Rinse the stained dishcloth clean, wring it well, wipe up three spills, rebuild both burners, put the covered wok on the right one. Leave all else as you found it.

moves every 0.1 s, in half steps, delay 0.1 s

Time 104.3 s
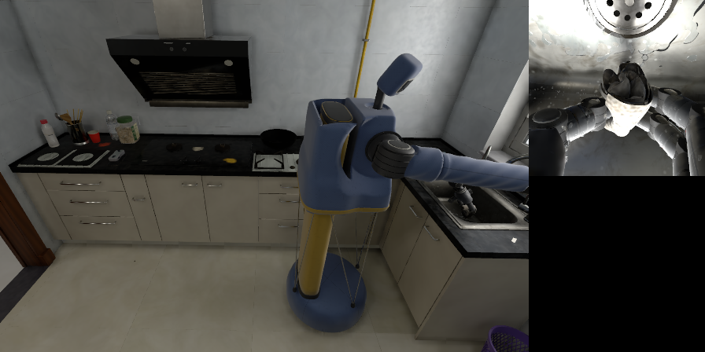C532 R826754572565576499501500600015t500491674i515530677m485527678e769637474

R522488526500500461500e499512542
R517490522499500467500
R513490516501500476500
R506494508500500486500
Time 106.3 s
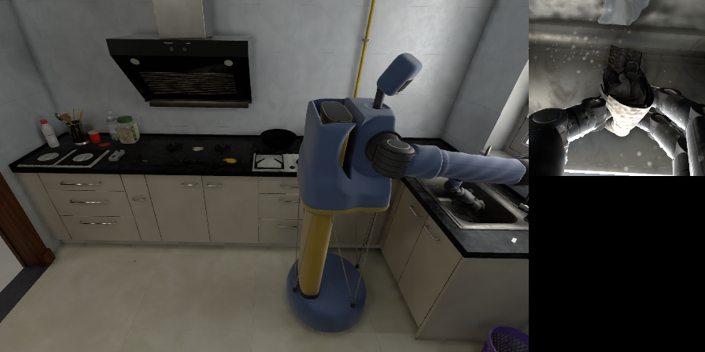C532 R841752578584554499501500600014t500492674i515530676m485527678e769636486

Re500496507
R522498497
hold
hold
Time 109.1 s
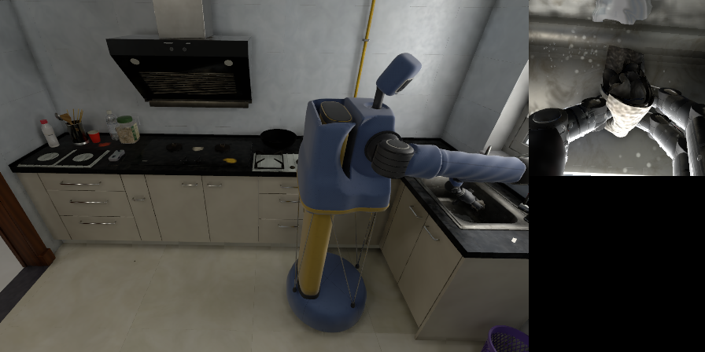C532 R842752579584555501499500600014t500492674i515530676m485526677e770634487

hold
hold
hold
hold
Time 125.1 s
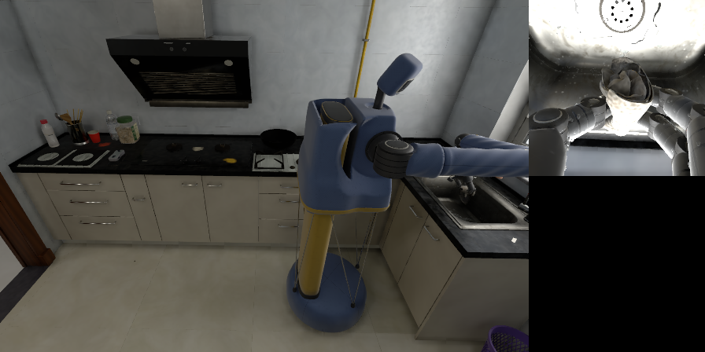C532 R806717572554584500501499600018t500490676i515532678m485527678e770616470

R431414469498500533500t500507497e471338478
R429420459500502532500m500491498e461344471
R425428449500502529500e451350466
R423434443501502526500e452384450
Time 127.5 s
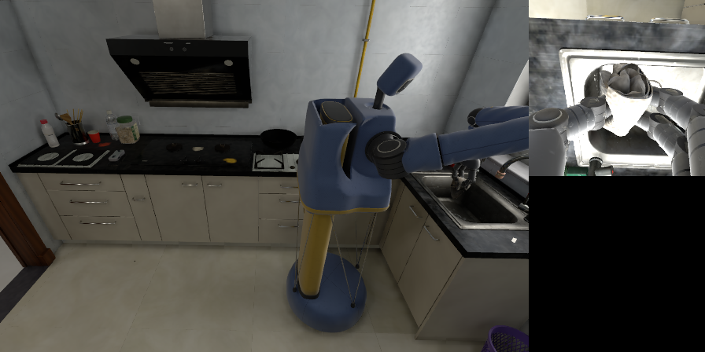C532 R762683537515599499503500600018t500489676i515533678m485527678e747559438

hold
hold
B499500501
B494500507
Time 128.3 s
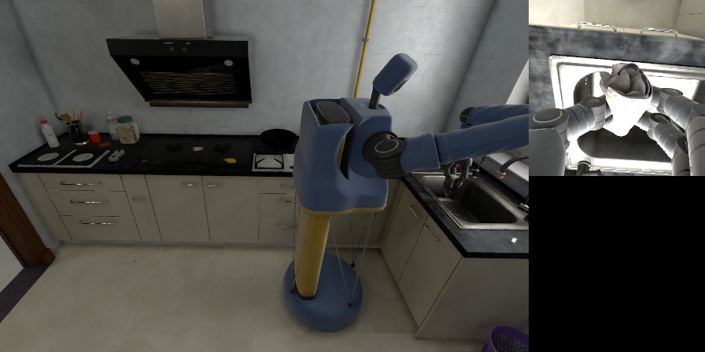C532 R754683546515599500497500600018t500489676i515533678m485527678e746559444

B445494557
B439493564
B434493568
B432493570
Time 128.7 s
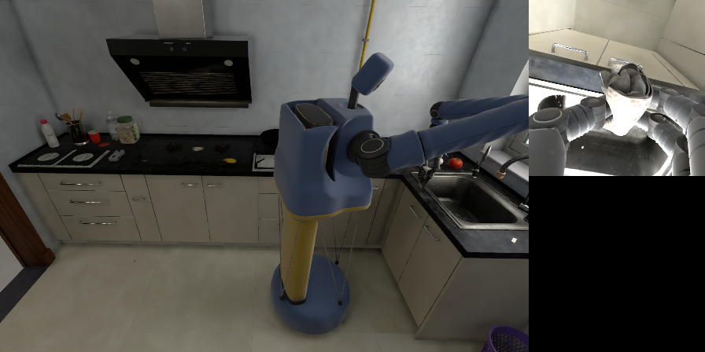C532 R727683568515599503480500598018t500489676i515533678m485526678e737559464

B433493570
B434493569
B437494564
B443495558
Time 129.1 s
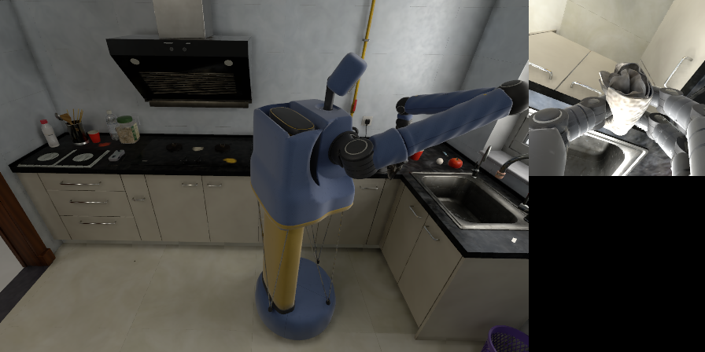C532 R691683587514599506461500592017t500490676i515533678m485526679e723559488

B451495550
B460496541
B471498530
B482499519
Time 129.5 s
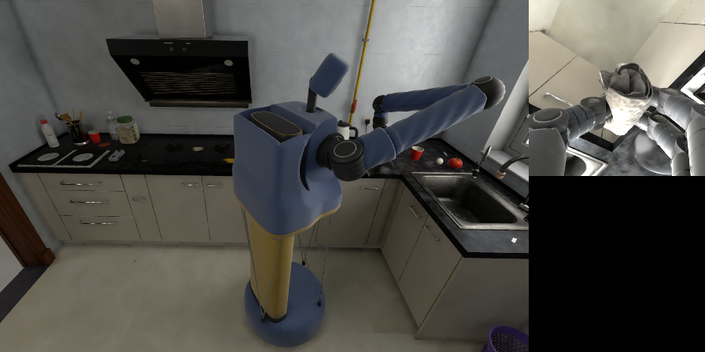C532 R665683595513599508449500586017t500490676i515533678m485526679e709559503

hold
B497503504
B496509508
B491515514
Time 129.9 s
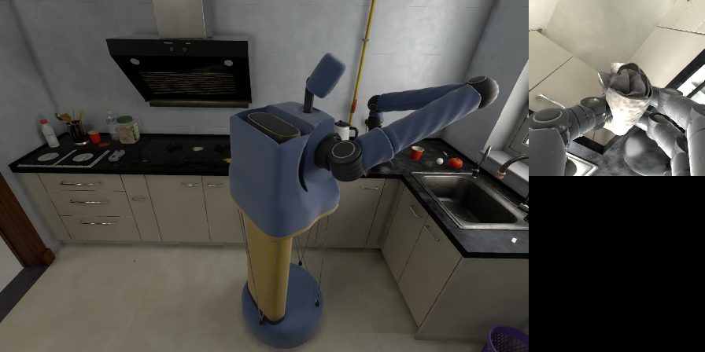C532 R660683598513599508446500584017t500490676i515533678m485526679e705559507

B488520520
B484525525
B481531530
B478536535
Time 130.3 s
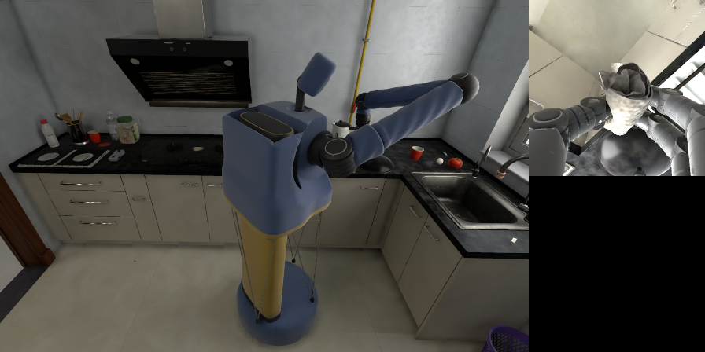C532 R644683610512599509441500581017t500490676i515533678m485526679e696559521

B474541541
B471544545
B468548549
B466552553
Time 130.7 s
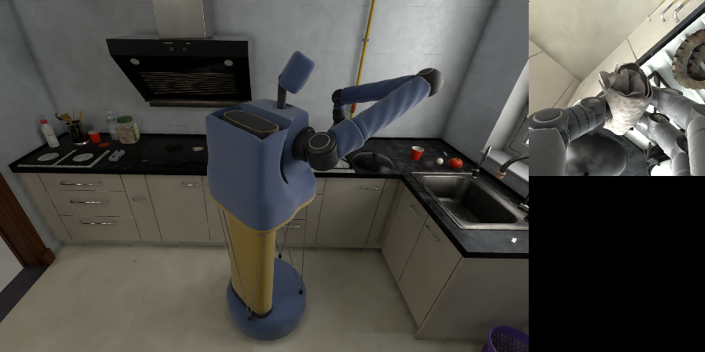C532 R613683631511599510431500573017t500490676i515533678m485526679e677559547

Rt500506498 B464555555
B462558558
B461559560
B459561562
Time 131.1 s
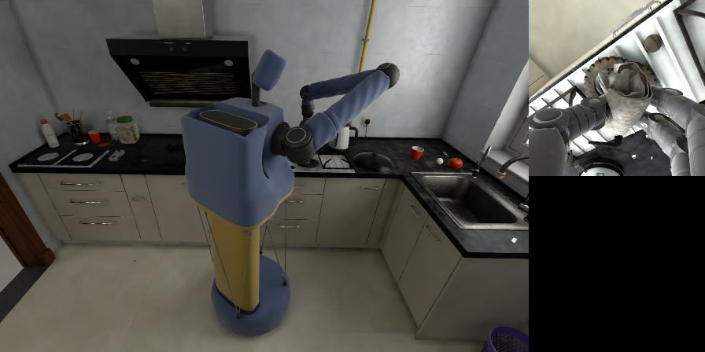C532 R567683654509599512420500561017t500490676i515533678m485526679e645559580

B458562563
B459562563
B459562563
B458562563
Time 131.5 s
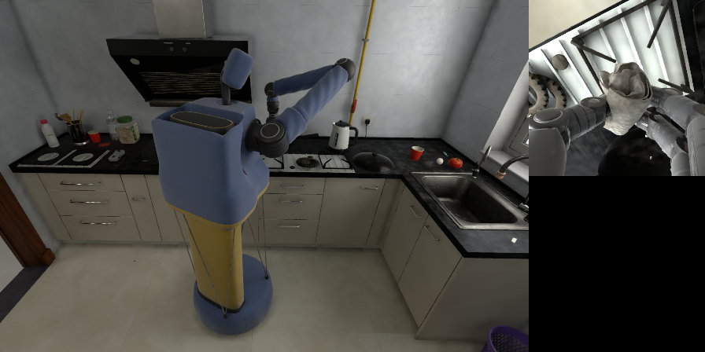C532 R513683669507599513411500545017t500490676i515533678m485526679e603559611

B459561561
B461559559
B462557558
B464554555
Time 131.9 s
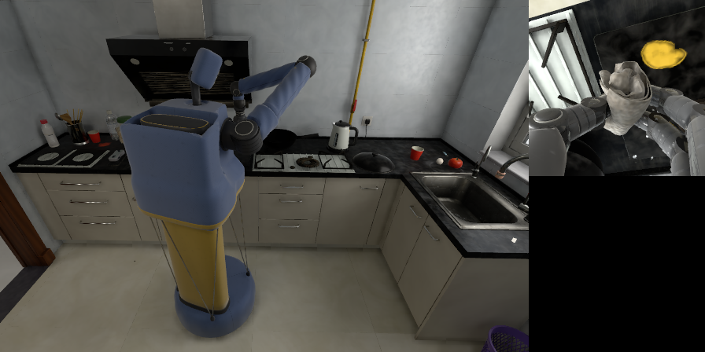C532 R458683674505599514404500528017t500490676i515533678m485526679e556559633

B466551552
B469548548
B472543544
B474540540
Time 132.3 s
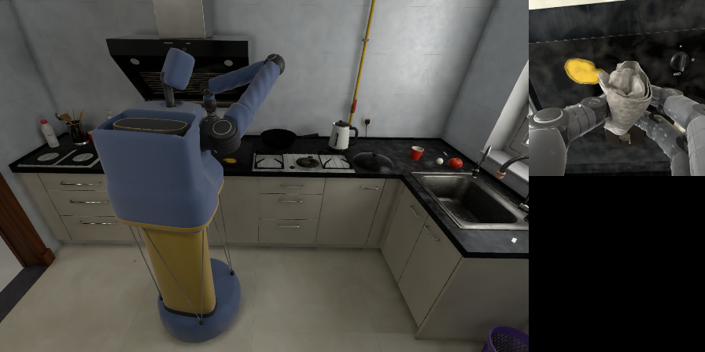C532 R412683670503599515401500514016t500490676i515533678m485526679e515559645

B478535535
B481530530
B485524524
B488519518
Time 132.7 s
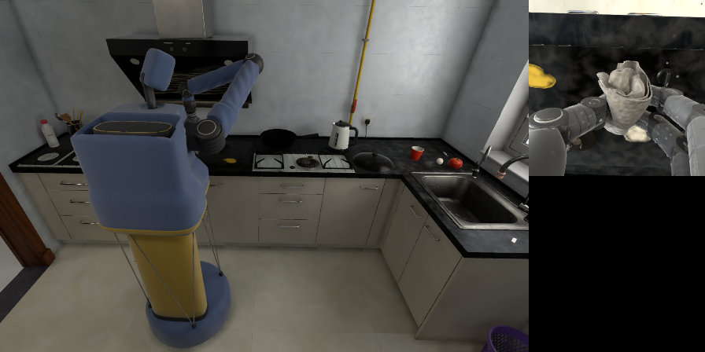C532 R382683664501599515400500504016t500490676i515533678m485526679e485559650

B492513513
B496508508
hold
hold
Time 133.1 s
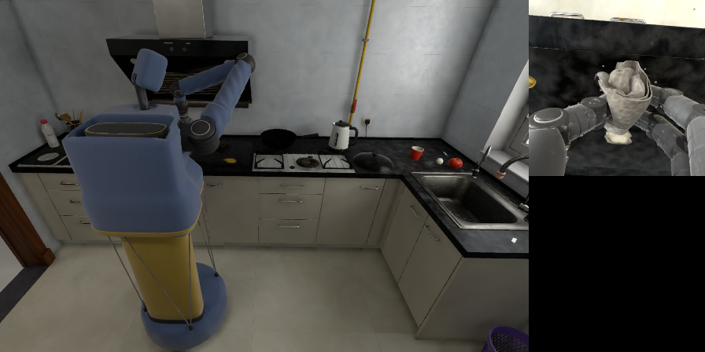C532 R372683662500599515400500500016t500490676i515533678m485526679e473559651

hold
hold
hold
hold
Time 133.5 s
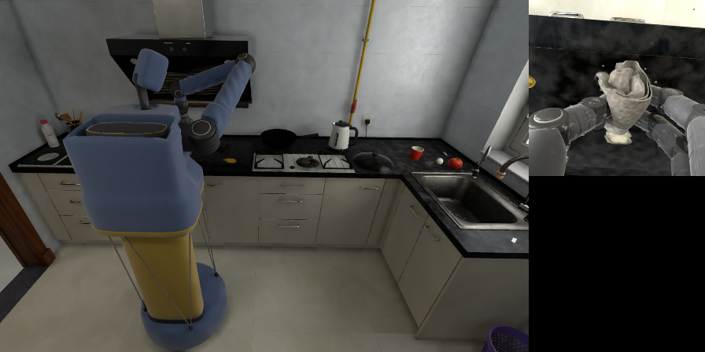C532 R373683662500599515400500500016t500490676i515533678m485526679e472559651

hold
hold
hold
hold
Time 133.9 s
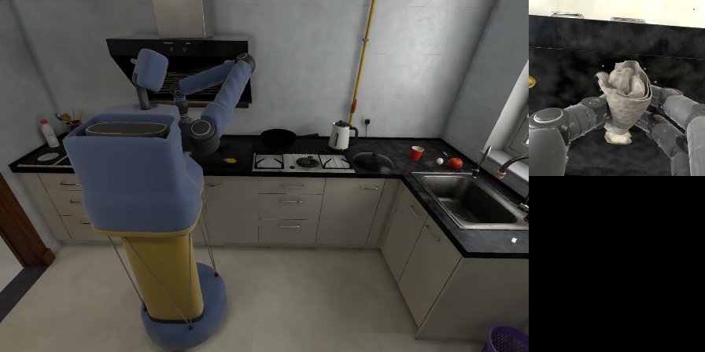C532 R372683662500599515400500500016t500490676i515533678m485526679e472559651

hold
hold
hold
hold
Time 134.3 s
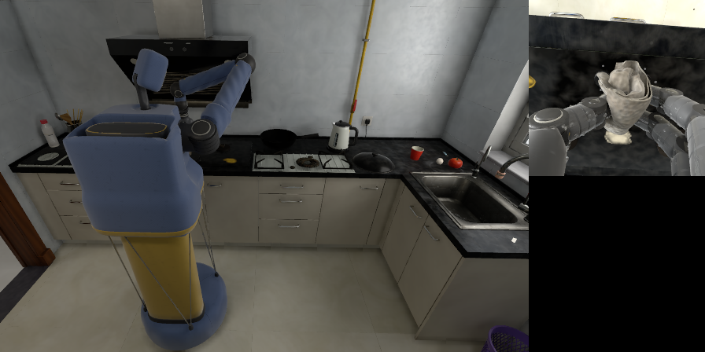C532 R372683662500599515400500500016t500490676i515533678m485526679e472559651

hold
hold
hold
hold
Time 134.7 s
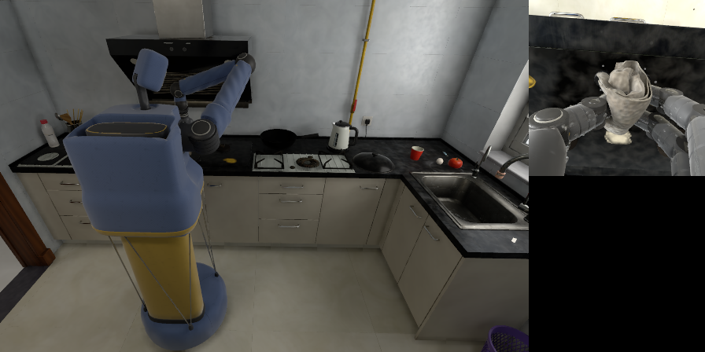C532 R373683662500599515400500500016t500490676i515533678m485526679e472559651

hold
hold
hold
hold
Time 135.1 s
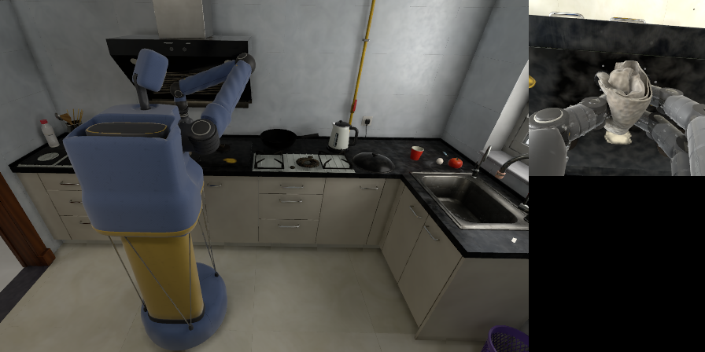C532 R372683662500599515400500500016t500490676i515533678m485526679e472559651

hold
hold
hold
hold
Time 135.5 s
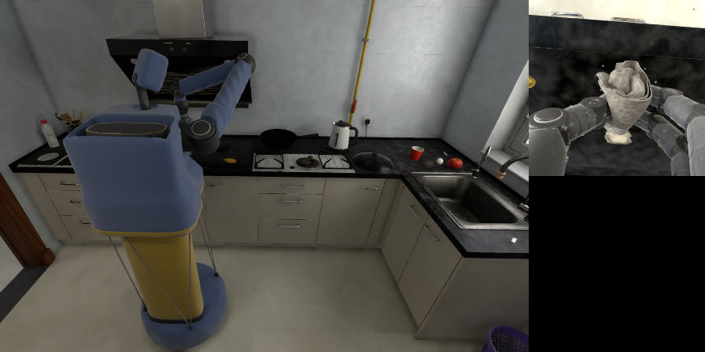C532 R372683662500599515400500500016t500490676i515533678m485526679e472559651

hold
hold
hold
hold
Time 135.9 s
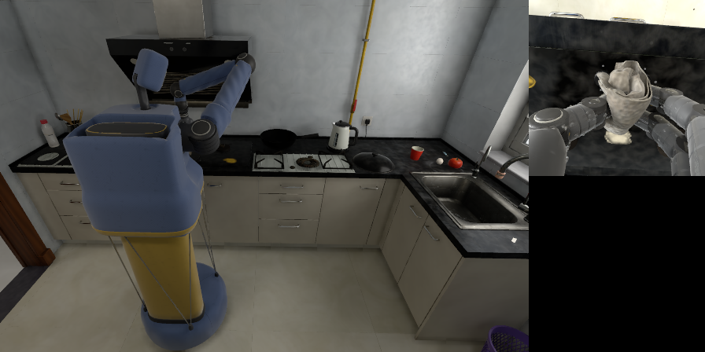C532 R372683662500599515400500500016t500490676i515533678m485526679e472559651

hold
hold
hold
hold
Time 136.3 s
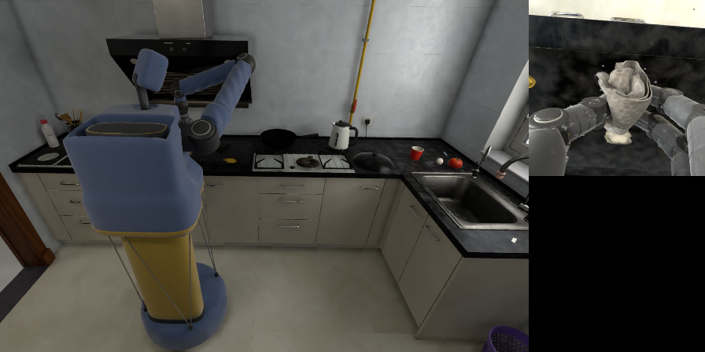C532 R372683662500599515400500500016t500490676i515533678m485526679e472559651

hold
hold
hold
hold
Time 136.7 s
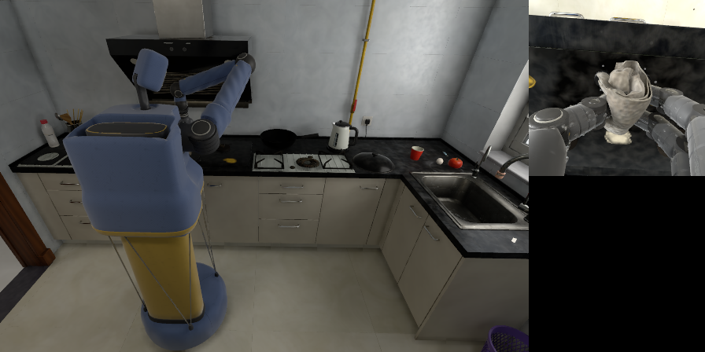C532 R372683662500599515400500500016t500490676i515533678m485526679e472559651

hold
hold
hold
hold
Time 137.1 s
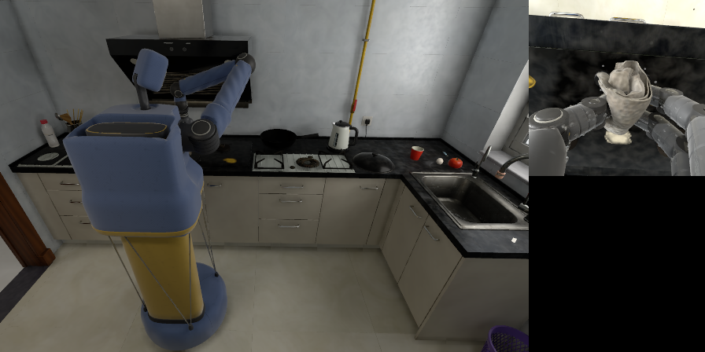C532 R372683662500599515400500500016t500490676i515533678m485526679e472559651

hold
hold
hold
hold
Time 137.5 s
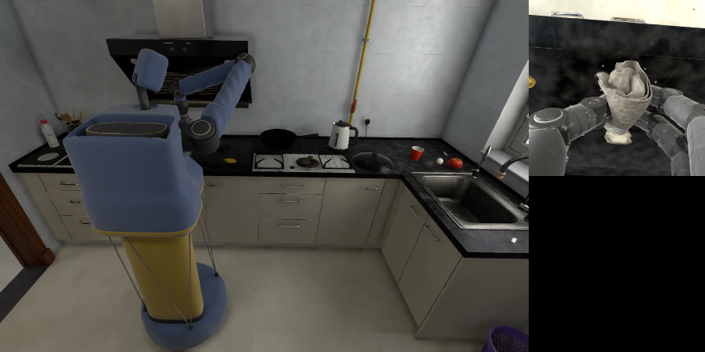C532 R372683662500599515400500500016t500490676i515533678m485526679e472559651

hold
hold
hold
hold
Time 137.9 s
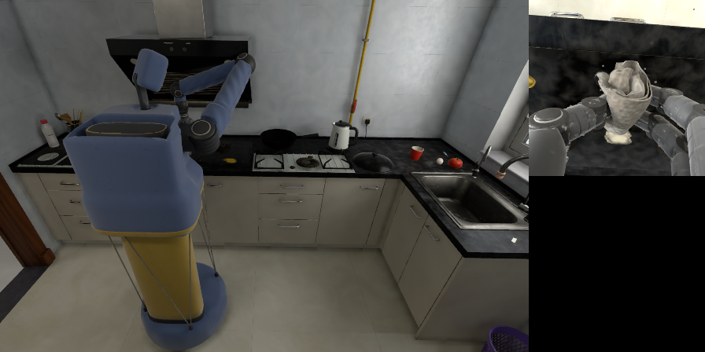C532 R372683662500599515400500500016t500490676i515533678m485526679e472559651

hold
hold
hold
hold
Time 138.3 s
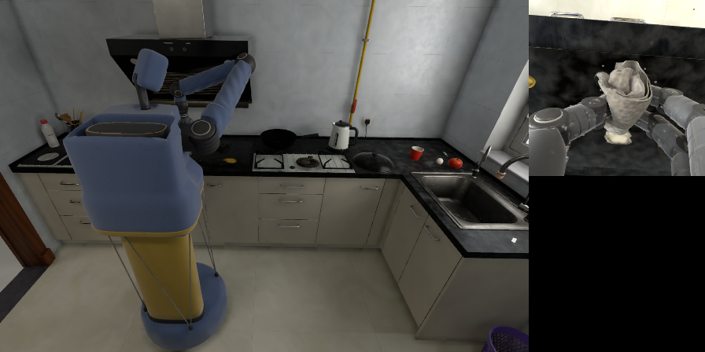C532 R372683662500599515400500500016t500490676i515533678m485526679e472559651

hold
hold
hold
hold
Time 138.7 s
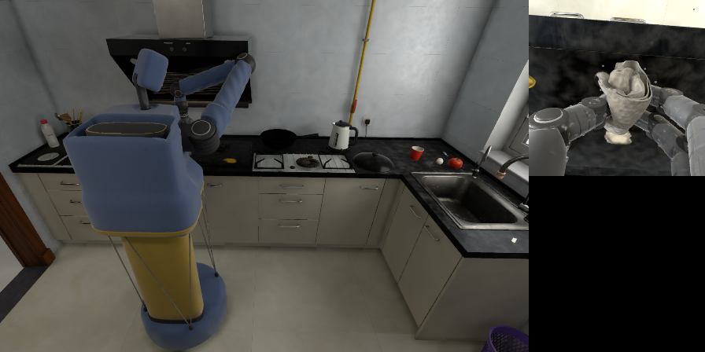C532 R372683662500599515400500500016t500490676i515533678m485526679e472559651

hold
hold
hold
hold
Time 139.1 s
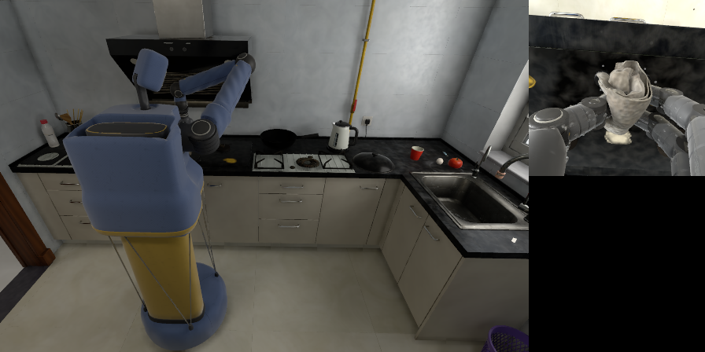C532 R372683662500599515400500500016t500490676i515533678m485526679e472559651

hold
hold
hold
hold
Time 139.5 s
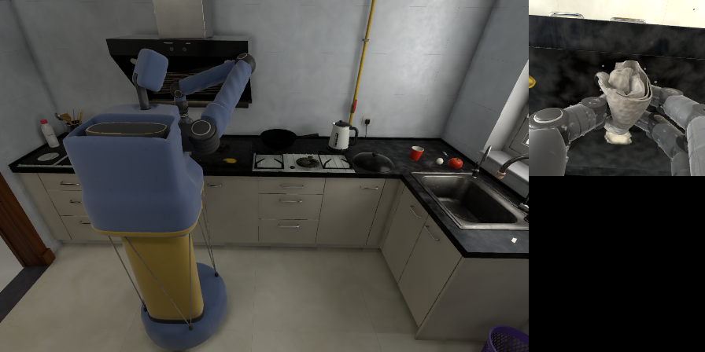C532 R372683662500599515400500500016t500490676i515533678m485526679e472559651

hold
R520510501
R548526507
R574540510
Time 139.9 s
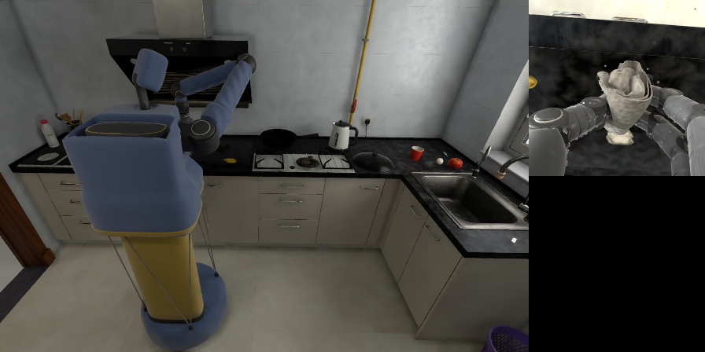C532 R375685662500599515400500500016t500490676i515533678m485526679e474560650

R587546511e586542481
R593550513e590544476
R591550514500500500500e592546472
R592552515e594550468
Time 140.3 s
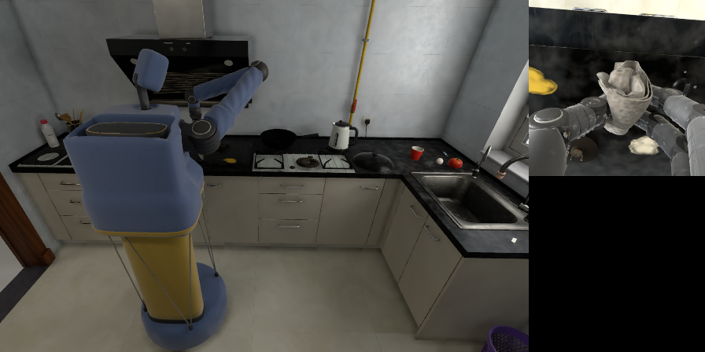C532 R394695665500599515400500500016t500490676i515533678m485526679e491568647

R594552514e589552464
R593550513e589550460
R585550513e575548462
R561552512
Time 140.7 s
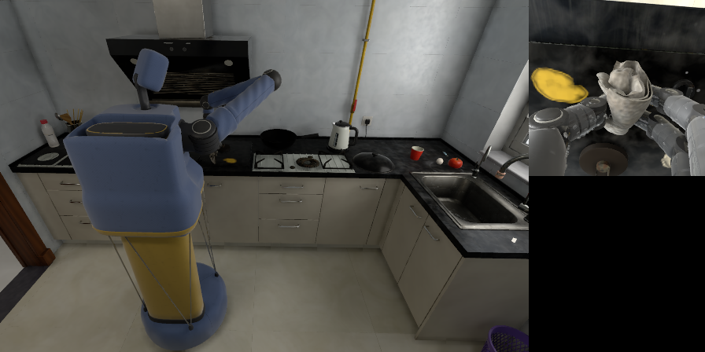C532 R414707669500599515400500501016t500490676i515533678m485526679e509578640

R535556513
R512556511
R504554509
R509546506e503532505
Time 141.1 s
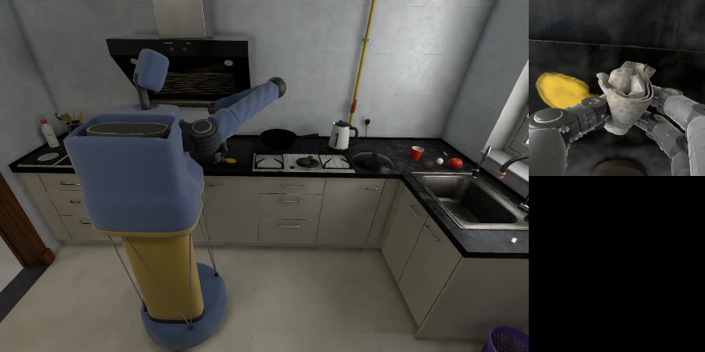C532 R421719672500599515400500500016t500490676i515532678m485526679e516587638

R523536506
R542524501t500506498
R559520499
R571520498
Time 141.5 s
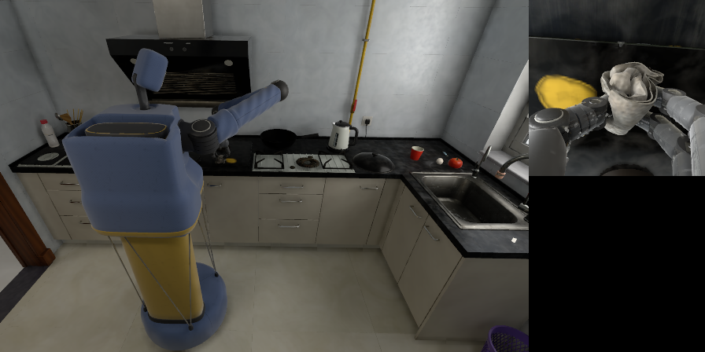C532 R427723673498599515400498500017t500491675i515535676m485527678e520591635

R573518497t500505498e545514460
R572518495e538510463
R570518494e534512465
R570518494e533510463
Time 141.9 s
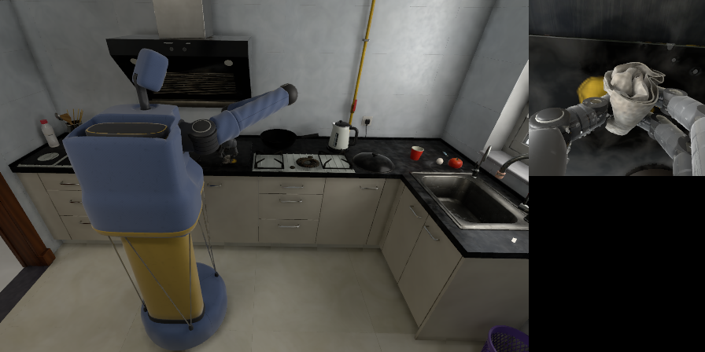C532 R440723673497599515400497500017t500492675i515536676m485528678e532593624

R570518497e532512464
R564518505e530530470
R554518517e520542484
R526518531e496528512
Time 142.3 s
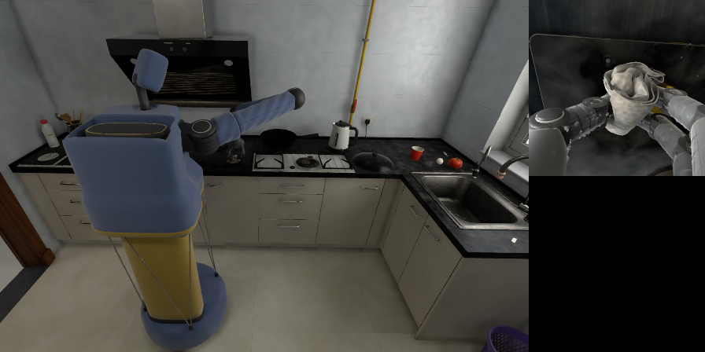C532 R453723674496599515400496500017t500492675i515536676m485528678e542596614

R491518537
R461516528
R442516515
R432516502501502494500
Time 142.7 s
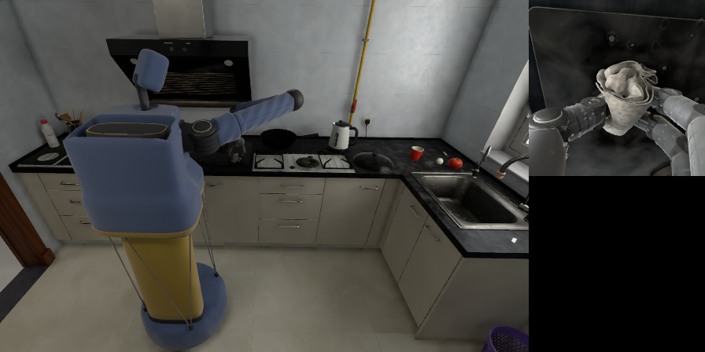C532 R451724680498599515400498500015t500489676i515529675m485524677e540599617

R428516497e446500560
R427516496e445500558
R428516497e446502556
R428516497
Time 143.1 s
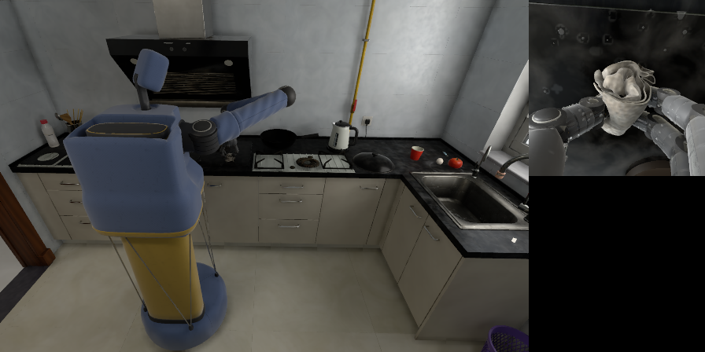C532 R437724681500599515400499501015t500488676i515528675m485523677e530597628

R430516496
R435516496
R442516496
R463516496
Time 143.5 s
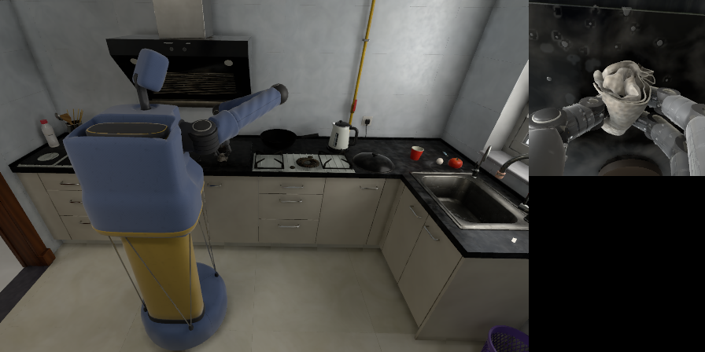C532 R424724681500599515400499501015t500488676i515528675m485523677e520596637

hold
hold
hold
R492516496
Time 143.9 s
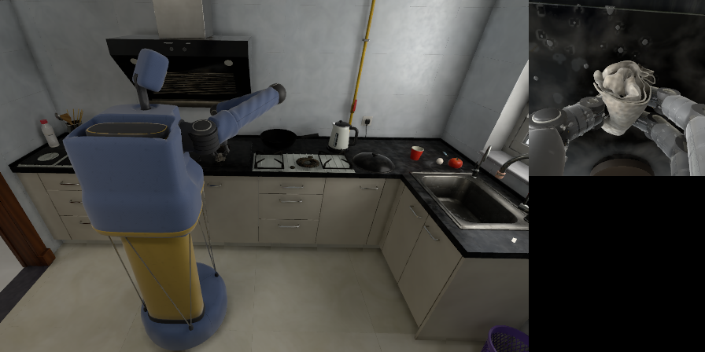C532 R422724681499599516400499501015t500488676i515528675m485523677e517597640

R487512487
R476504471e482494512
R472500451e483494511
R477500436e490500507
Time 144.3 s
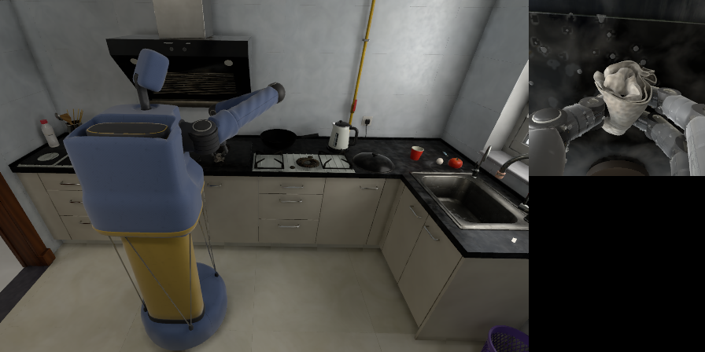C532 R419723678499599516400499501016t500489676i515530676m485524678e516596640

R495500436
R518500444
R539502462
R554502480
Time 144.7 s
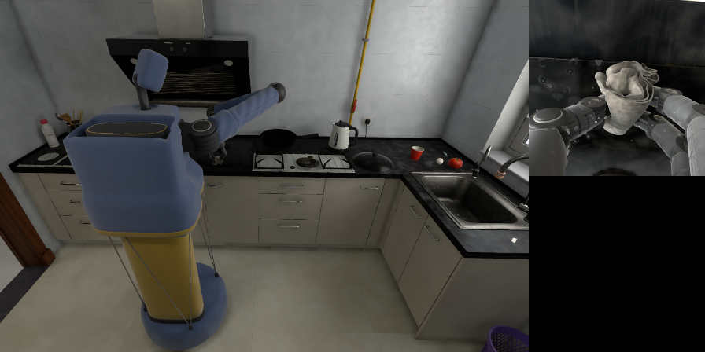C532 R420723667500599516400499501016t500489676i515532677m485525678e517595639

R564502491e554508452
R567502496e556508448
R565502497e554508447
R567502496
